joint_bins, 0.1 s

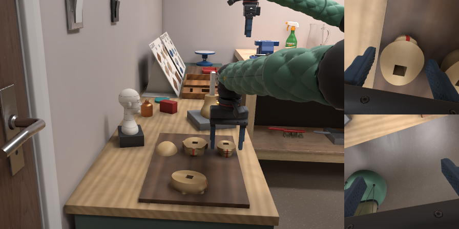R joints 145 72 -125 92 -74 107 -162, 676 -641 1096, 0 0 -100, 0 -100 0, 110. L joints 104 22 -106 99 100 -77 -11, 755 -46 801, 0 0 -100, 100 9 0, 74. Torso joints 457. Camera 785 937 1207, 13 -94 -30, -99 -15 1

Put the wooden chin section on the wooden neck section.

128 128 128 128 128 128 128 255 128 128 128 128 128 128 128 125 128
